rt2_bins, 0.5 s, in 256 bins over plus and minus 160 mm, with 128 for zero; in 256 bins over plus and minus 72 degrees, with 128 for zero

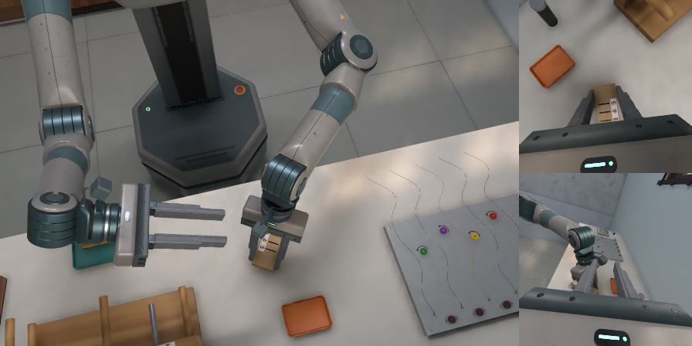R 789 17 273, 16 92 -35, 98 -12 13, 40. L 799 98 21, 31 -22 -93, -54 -84 2, 49. Camera 1028 43 974, -42 9 -90, 24 97 -1

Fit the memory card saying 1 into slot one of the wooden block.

0 128 128 128 128 128 128 176 126 130 135 128 127 128 127
